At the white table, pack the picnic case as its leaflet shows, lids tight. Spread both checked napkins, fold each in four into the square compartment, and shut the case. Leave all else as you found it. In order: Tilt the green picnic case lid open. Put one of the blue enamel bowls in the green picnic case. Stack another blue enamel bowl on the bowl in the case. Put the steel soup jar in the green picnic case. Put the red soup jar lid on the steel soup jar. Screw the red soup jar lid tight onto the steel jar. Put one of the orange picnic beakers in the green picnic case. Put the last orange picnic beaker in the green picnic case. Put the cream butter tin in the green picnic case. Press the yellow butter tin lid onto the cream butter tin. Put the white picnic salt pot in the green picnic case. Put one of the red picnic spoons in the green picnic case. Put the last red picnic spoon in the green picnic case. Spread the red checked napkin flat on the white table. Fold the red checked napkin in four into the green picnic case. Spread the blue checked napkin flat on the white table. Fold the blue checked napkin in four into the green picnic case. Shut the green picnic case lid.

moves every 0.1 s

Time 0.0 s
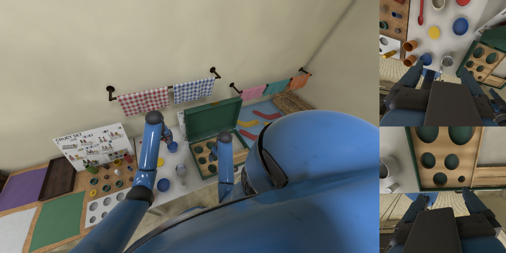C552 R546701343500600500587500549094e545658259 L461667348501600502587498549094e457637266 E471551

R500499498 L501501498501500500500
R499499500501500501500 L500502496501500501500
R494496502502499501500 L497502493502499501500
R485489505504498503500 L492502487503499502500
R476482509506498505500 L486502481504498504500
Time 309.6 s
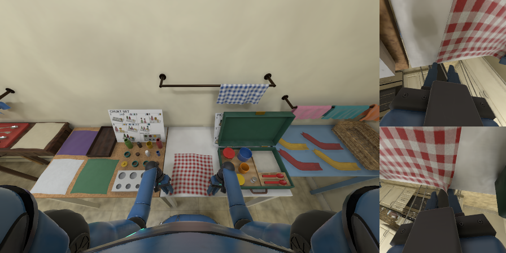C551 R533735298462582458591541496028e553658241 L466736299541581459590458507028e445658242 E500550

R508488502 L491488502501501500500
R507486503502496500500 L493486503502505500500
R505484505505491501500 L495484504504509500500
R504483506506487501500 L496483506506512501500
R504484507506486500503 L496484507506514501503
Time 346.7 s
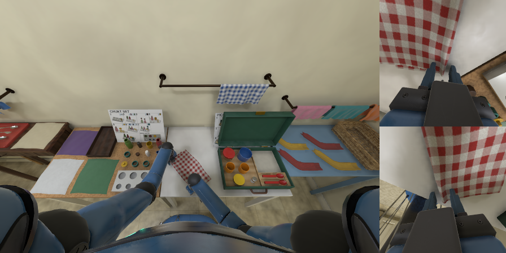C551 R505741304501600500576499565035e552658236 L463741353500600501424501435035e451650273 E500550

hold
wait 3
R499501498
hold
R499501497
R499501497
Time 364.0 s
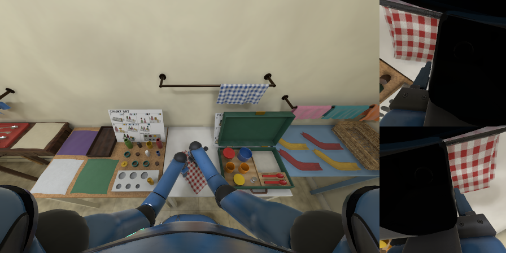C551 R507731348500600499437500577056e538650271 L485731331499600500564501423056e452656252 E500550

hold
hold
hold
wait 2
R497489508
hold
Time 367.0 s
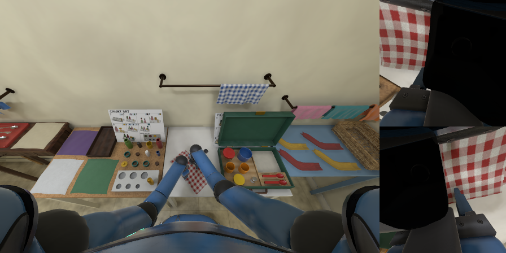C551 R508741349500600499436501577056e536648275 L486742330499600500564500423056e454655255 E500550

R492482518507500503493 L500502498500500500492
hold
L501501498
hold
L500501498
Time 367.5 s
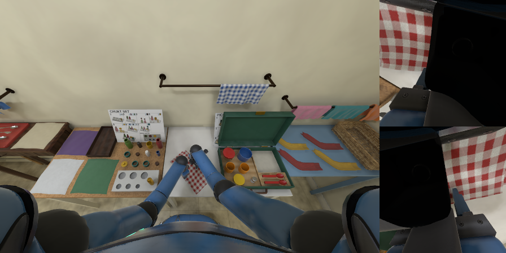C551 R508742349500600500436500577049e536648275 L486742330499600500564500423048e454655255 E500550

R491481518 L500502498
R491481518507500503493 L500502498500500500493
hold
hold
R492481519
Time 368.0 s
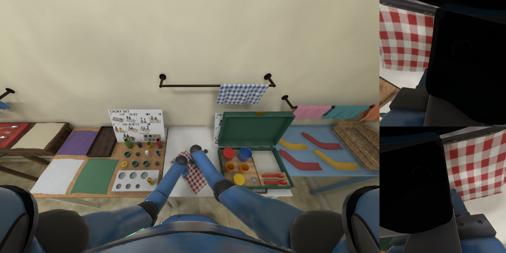C551 R508742349500600500436500577042e536647275 L486742331500600500564500423041e454655256 E500550

R492481519507500503493 L500503498500500500493
hold
R491480521
hold
R490480522508500503492 L500503498500500500493
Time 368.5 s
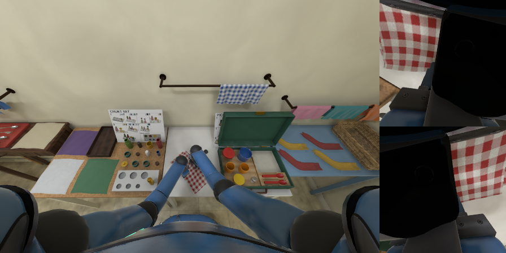C551 R509743348500600499436501577035e536647276 L486743331500600500564500423034e454655257 E500550

hold
R490479525
R489478529509500503500 L500504499
R492484522507500503500 L501501501
R491484525507500503496
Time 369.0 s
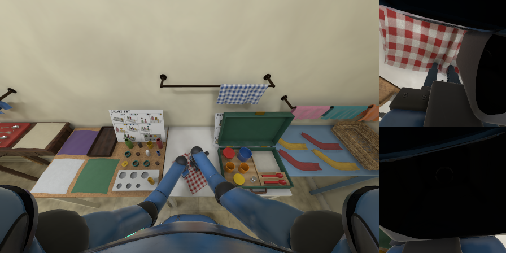C551 R511743345501600495437504577029e538649275 L486743332500600500564500423027e455656258 E500550

R490484529508500503509 L501502502
hold
hold
R494488519506500503500
hold
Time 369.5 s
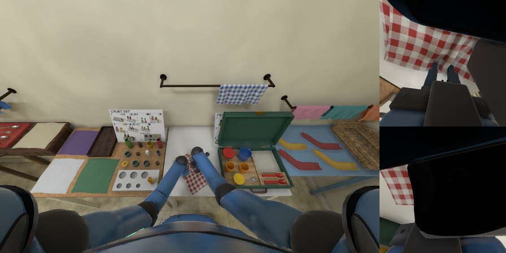C551 R512743342502600492437508577030e539650273 L486743332500600500564500423027e455656258 E500550

hold
R488488534
R488487535 L502501503
R487487537510500504500
R487486538
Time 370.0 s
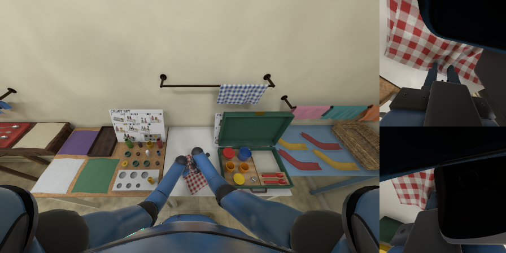C551 R512742341503599490437510577029e539650274 L487742332500600501564500423027e455656259 E500550

R487486539512499505500
L501502503
hold
hold
R487486539511500504500
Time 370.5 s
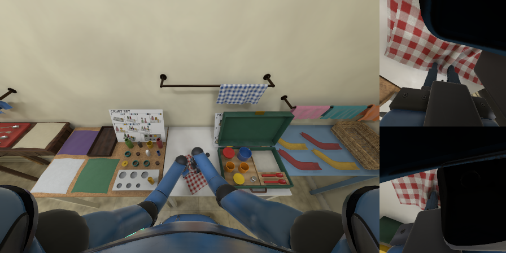C551 R512742341502600490437509577029e539650274 L486742332500600501564500423027e455656259 E500550

R486485540 L501502502
R486485541
R486485540512500505500
hold
hold
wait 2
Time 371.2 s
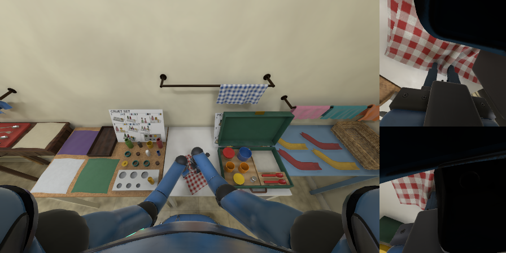C551 R512742341503599490437509577029e539650274 L486742332500600501564500423027e455656259 E500550

R487484540
hold
L501503502
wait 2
L500502502
R486483541
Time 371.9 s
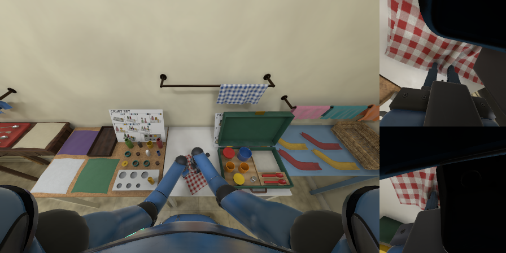C551 R512742341502600490437509577029e539650274 L486742332500600501564500423027e454656258 E500550

hold
R486483540 L502502503
hold
R487482539511500504500 L502502502500500501500
hold
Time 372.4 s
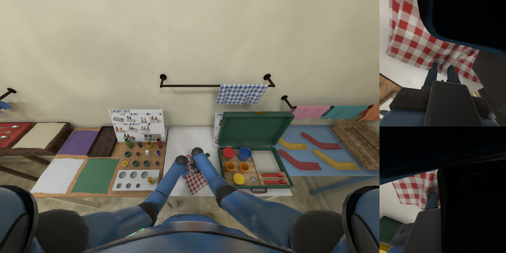C551 R512742340503600491437509577029e539650273 L486741332499600501564501423027e454656257 E500550

R486481540511501504500
hold
R487481539 L501502501
hold
hold
L501502502
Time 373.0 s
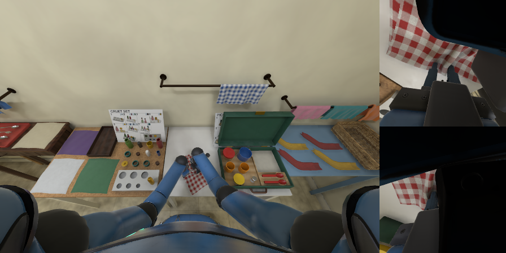C551 R512742340503600491437509577029e539650272 L486741331499600501564501423027e454656257 E500550

R486480539
L502502502
L502502501
hold
L501502501
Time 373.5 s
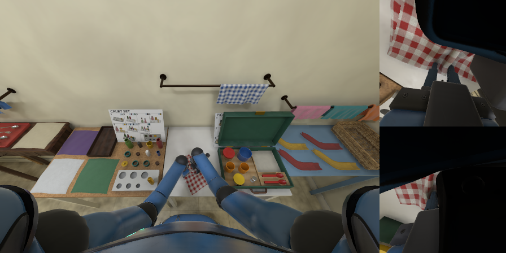C551 R512742340503600491437509577029e539650272 L486740331499600501564501423027e454656257 E500550

R486479540
hold
R486478540 L500502501
R486477539 L500500501
R486476539 L501500501
R485474539 L501499501
hold
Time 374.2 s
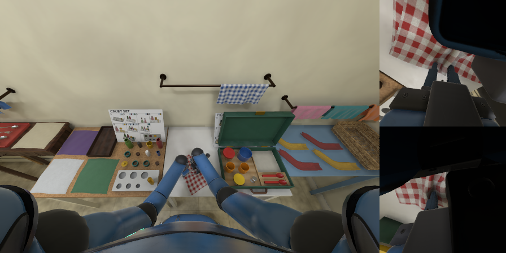C551 R512742339502600491437508577029e539651270 L486739331499600501564501423027e454656255 E500550

L501501500
R486474538
hold
hold
hold
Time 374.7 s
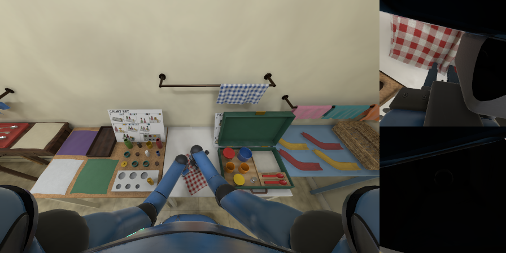C551 R510740344501600495437504578028e538649271 L486739330499600500564501423027e453656254 E500550

hold
hold
hold
hold
hold
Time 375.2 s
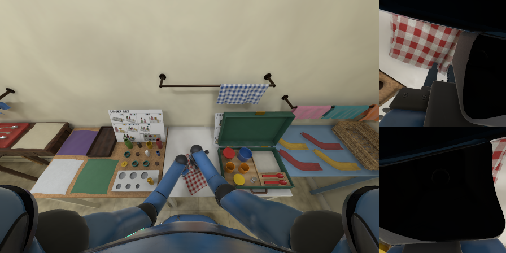C551 R509739345501600496437504578028e538649272 L486739330499600500564501423027e453656254 E500550

hold
hold
hold
hold
R498487509506504502508 L501500497500505500509
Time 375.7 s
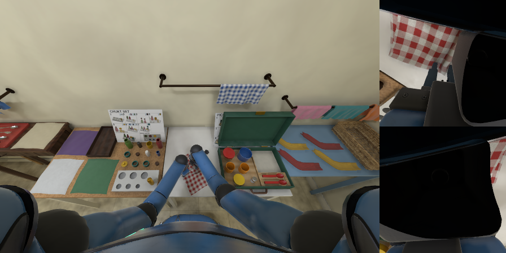C551 R509739345501600496437504578028e538649272 L486739331499600500564501423027e454656254 E500550

R501488506506509502500 L502499496499510500500
R501490504506511502500 L502500494499512500500
R501492503506511502500 L502501495500512499500
R500493504 L501502496
R498494505503502501500 L500502498500502500500
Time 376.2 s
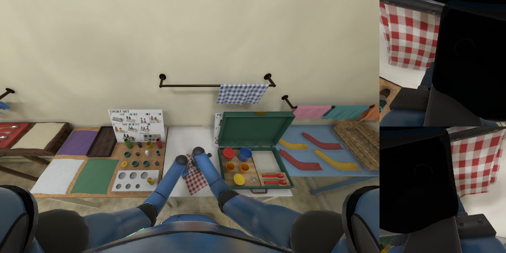C551 R512739343500600500451500587036e540652266 L487739329500600500549500413036e453656254 E500550

R497495506 L500504498
R497498507503500501500 L500506499
R496498507 L500507498
R496497507 L500506497
R496496506 L500505497
